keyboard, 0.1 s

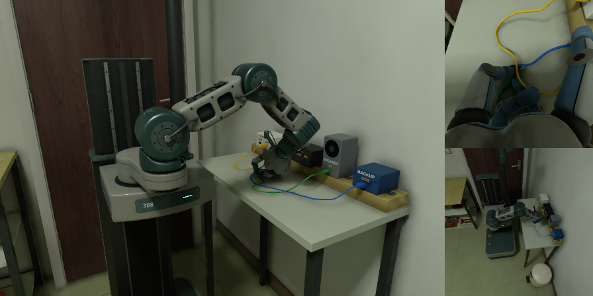R 154 416 1064, -30 73 62, 89 44 -8, 2, tips 0 -26 159, 118 0 143, 0 -6 146, 24 0 98. Base. Camera 421, 0 28 96, 100 1 0

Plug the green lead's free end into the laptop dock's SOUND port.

> r1 s2 x2
